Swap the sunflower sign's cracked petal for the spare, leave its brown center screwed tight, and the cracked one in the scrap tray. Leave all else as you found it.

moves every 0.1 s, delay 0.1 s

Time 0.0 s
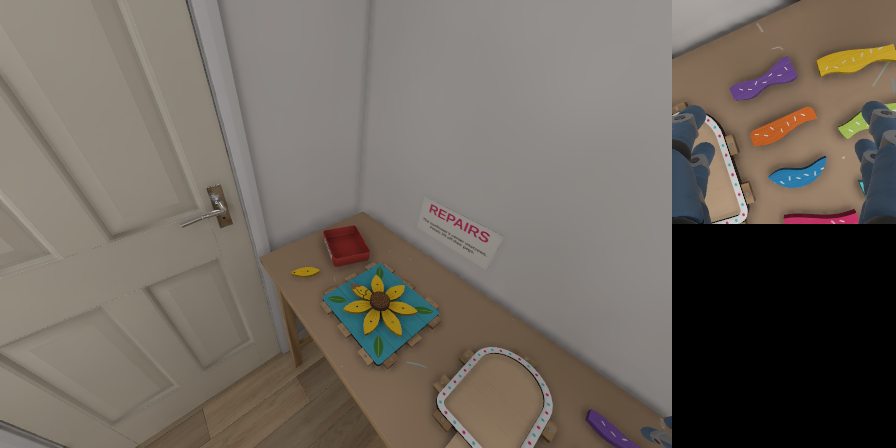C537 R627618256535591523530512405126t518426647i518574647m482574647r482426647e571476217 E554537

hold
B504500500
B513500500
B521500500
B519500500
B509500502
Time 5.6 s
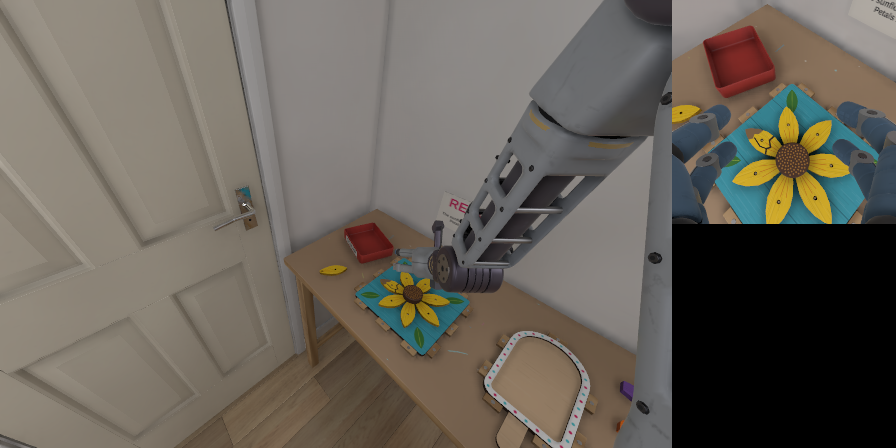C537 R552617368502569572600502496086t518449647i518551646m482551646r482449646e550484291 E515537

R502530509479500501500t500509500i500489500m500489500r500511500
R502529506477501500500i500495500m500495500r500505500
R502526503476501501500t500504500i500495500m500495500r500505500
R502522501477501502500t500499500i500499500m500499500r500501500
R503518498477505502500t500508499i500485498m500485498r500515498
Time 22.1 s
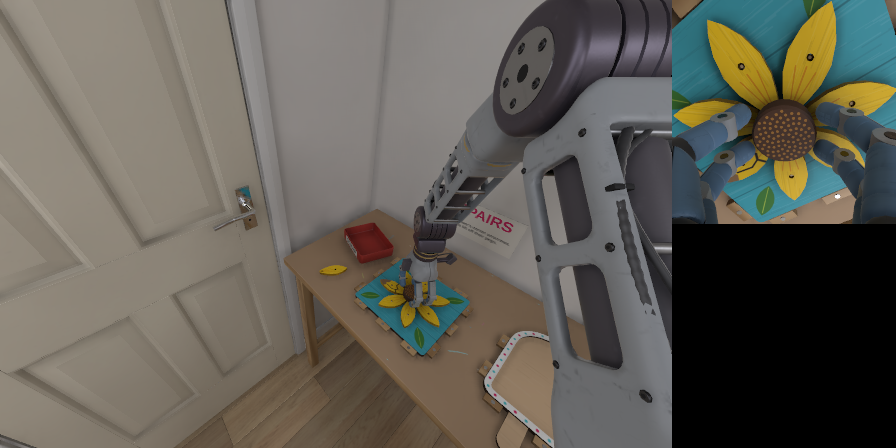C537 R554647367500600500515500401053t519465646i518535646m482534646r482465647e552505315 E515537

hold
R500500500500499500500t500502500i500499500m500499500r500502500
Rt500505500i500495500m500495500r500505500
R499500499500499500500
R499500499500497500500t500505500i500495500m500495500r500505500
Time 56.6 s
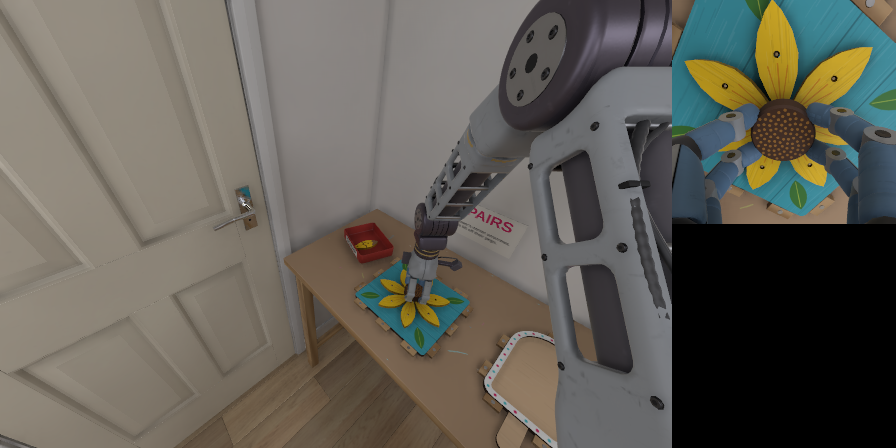C537 R554645366501600500477500403037t519473646i518526646m482526646r482472646e552503313 E515537

Rt499513496i500481494m500479493r500521494
Ri501482494r501520494
R500500500500500501500
R501502500
R501504500
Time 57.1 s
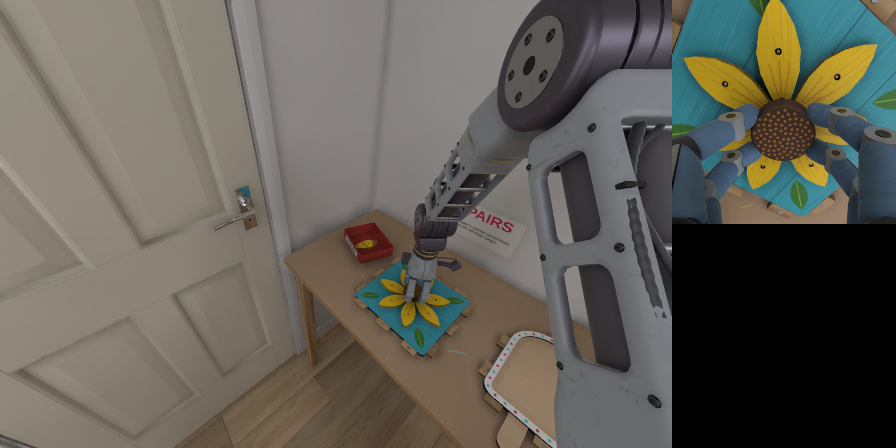C537 R554645366500600501477501403037t519473646i518526646m482526646r482472646e552503314 E515537

R500505500
R500505500499502500500
R500503500499513500500
R500501500500526500500
R500501500500541500500
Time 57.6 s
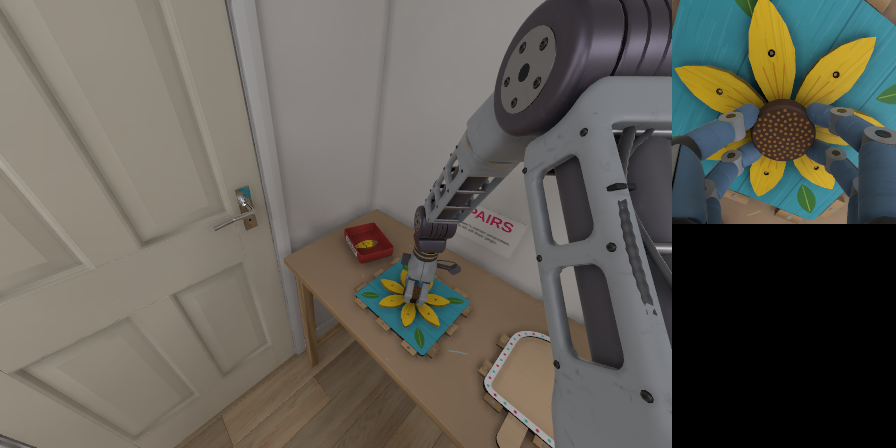C537 R554647366500600500464500407037t519473646i518526646m482526646r482472646e553505315 E515537

R500501500500553500500
R500501500500559500500
R500501500500560501500
R500501500500559501500
R500501500500559500500
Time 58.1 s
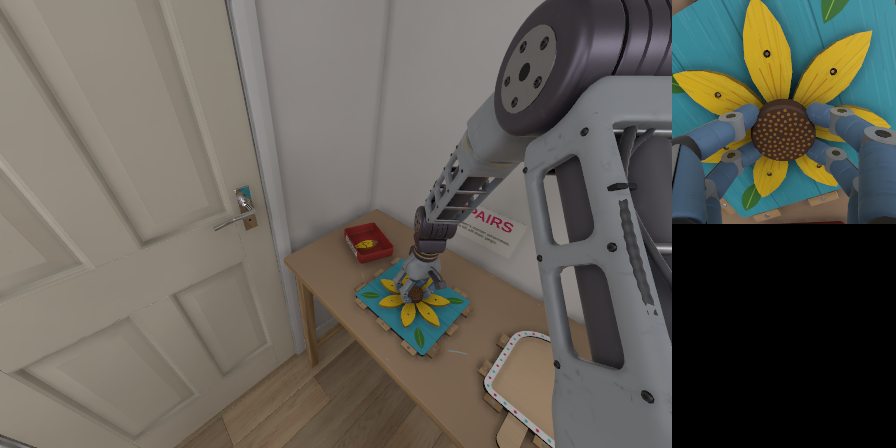C537 R554647366499600500402499481037t519473646i518526646m482526646r482472646e553504315 E515537

R500501500500559500500
R500501500500560500500
R500501500500560500500
R501501500500559500500
R501501500500559501500
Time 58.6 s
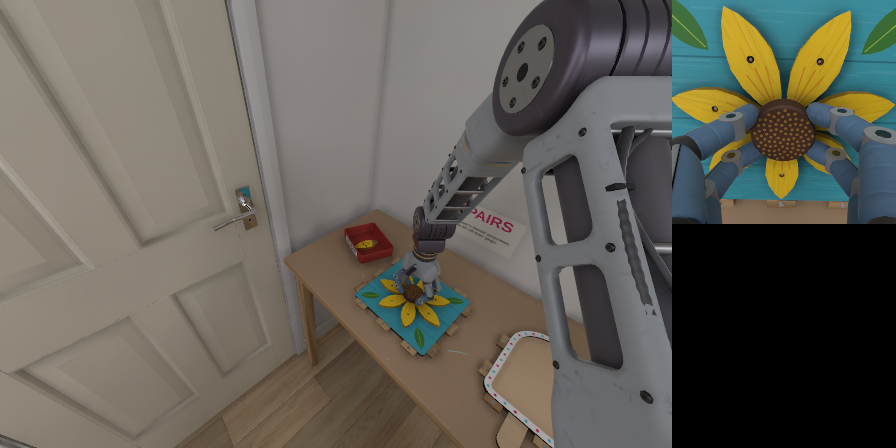C537 R554647367501600500439500580037t519473646i518526646m482526646r482472646e552504315 E515537

R501501500500560501500
R500502500500560500500
R500501500500559500500
R501501499500559500500
R501502499500559500500
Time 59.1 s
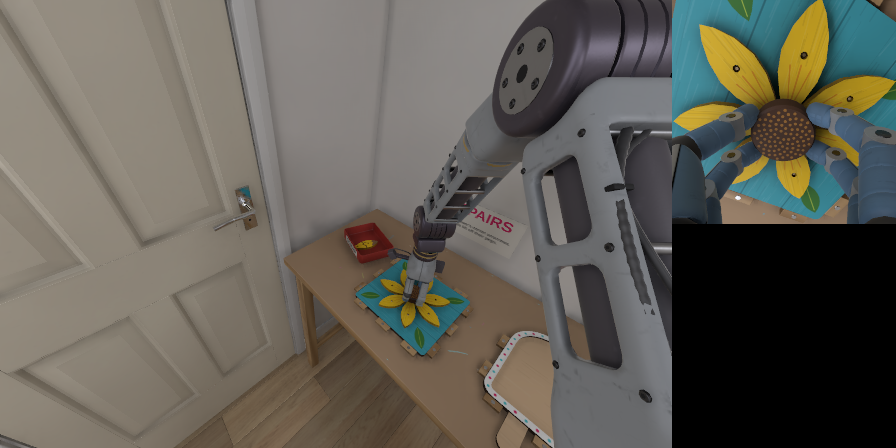C537 R554647367500600500545500589038t519473646i518526646m482526646r482472646e552505315 E515537

R500501499500559500500t499514496i501481495m501478493r501520494
R500501499500560500500i501481495m501478493r501520494
R500502499500560500500i501481495m501478493r501520494
R500502499500559500500t499513496i501481494m501479493r501520494
R500501499500559500500i501482494m501479493r501520494
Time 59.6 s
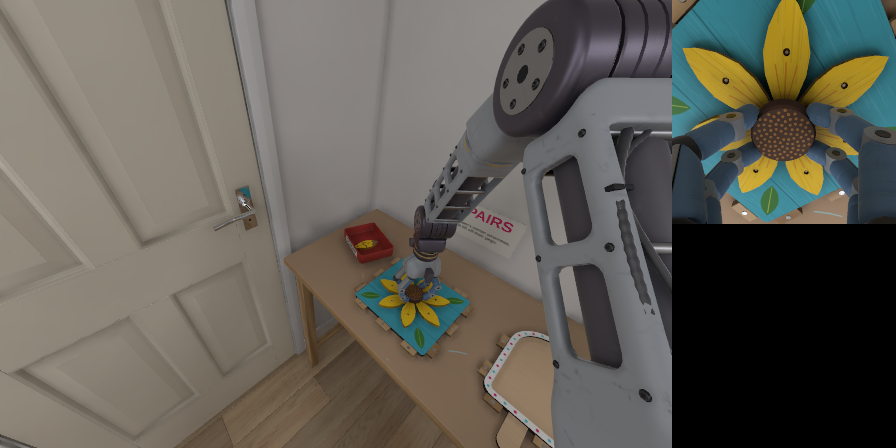C537 R554647367500600499600500499038t519473646i518526646m482526646r482472646e553505315 E515537

R500501499500559500500i501482495m501479493r501520494
R500502499500559500500i501482495m501479493r501520494
R500502499500558500500t500514496i501482495m501478493r501520494
R500501499500552500500i501481495m501478493r501521494
R500501499500543500500i501481495m501478493r501521494
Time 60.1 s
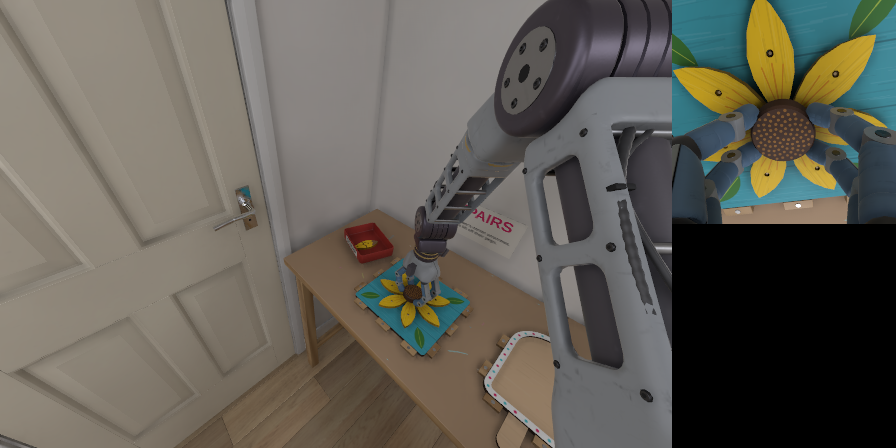C537 R555647366499600500546500411037t519473646i518526646m482526646r482472646e553505315 E515537

R500502500500525500500t499514496i501482495m501478493r501521494
Ri501482495m501479493r501520494
R500501500499501500500t499513496i501482495m501479493r501520494
Ri501483495m501479493r501520494
Ri501483495m501479493r501520494
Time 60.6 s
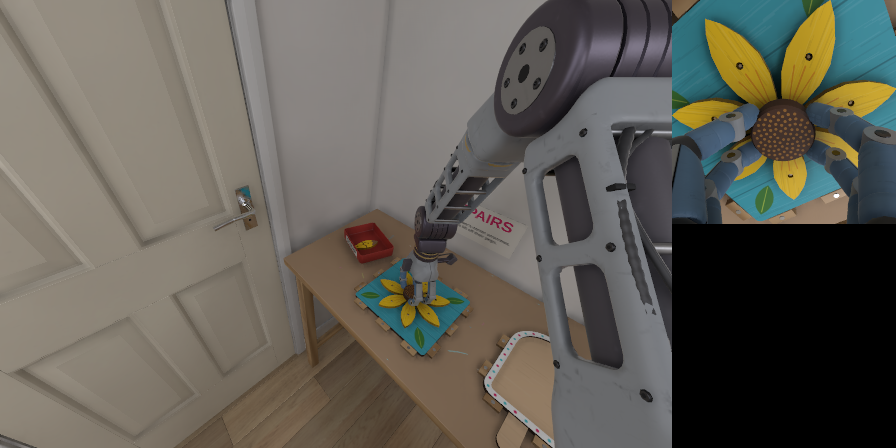C537 R554647366499600499516500401037t519473646i518526646m482526646r482472646e553505315 E515537

Rt499510497i501487496m501484495r501515496
Rt500503499i500495499m500494499r500505499
Rt500499500i500500501m500501500r500500501
R500502500500499500500i500501500r500499500
Rm500501500
